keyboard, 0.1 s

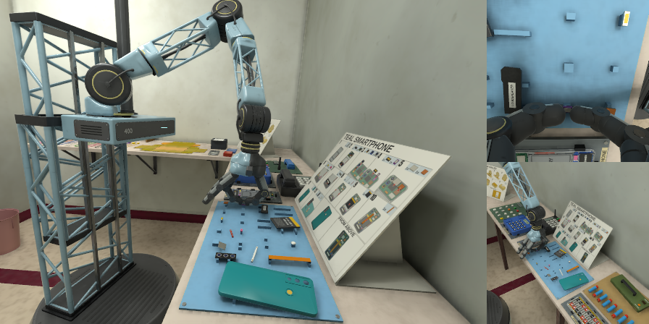R 19 301 697, -5 100 0, -100 -5 5, 5, tips 0 -15 158, 30 119 162, 0 13 160, -30 117 163. Camera 314, 1 22 97, 100 -6 0

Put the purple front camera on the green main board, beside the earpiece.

> x5
